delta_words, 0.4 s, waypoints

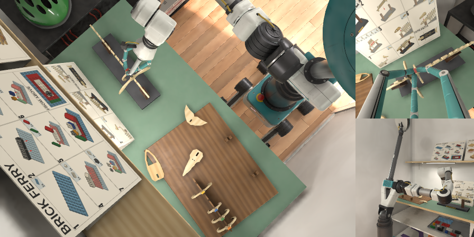R -189 1313 336, -46 85 -26, 25 41 88, 6, tips 0 -8 199, 12 6 200, -6 2 199. Base. Camera 1468, 0 99 12, 100 0 0

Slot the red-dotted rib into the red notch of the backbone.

R right 0 tipaway 0 open 12t500493500i503502500m494505500 B500501500
